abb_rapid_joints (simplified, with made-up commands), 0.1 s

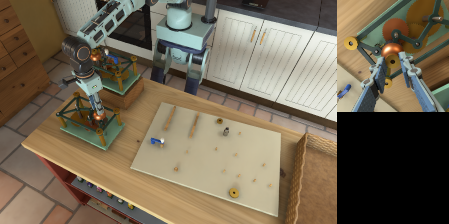R joints -3 59 -20 50 18 74 8, 692 -67 987, 0 0 -100, -36 -93 0, 27. Torso joints 403. Base. Camera 1120 446 1703, -58 -26 -77, -43 90 1
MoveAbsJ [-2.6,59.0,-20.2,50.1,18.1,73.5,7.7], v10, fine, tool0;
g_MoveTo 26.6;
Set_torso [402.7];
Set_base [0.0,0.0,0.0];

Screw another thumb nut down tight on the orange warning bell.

MoveAbsJ [-5.4,59.9,-27.5,50.0,24.6,74.6,33.1], v300, fine, tool0;
g_MoveTo 15.1;
Set_base [0.0,-0.1,0.0];
